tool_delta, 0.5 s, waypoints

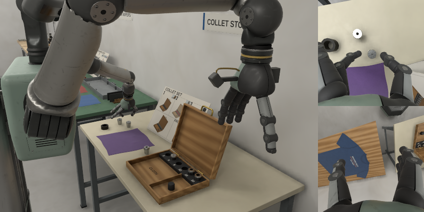R 191 262 573, 0 100 0, -32 0 95, 126, tips 0 -75 145, 23 74 147, 0 74 147, -23 74 147. L -211 698 1774, -11 90 42, 97 0 25, 45, tips 0 32 145, 23 -103 129, 0 -31 146, -23 -103 129. Base. Camera 788, 0 34 94, 100 1 0

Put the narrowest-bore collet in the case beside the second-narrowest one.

R500500500500500500500 L477505538500500500499t500500500i500500501m500500500r500500500 B500500500
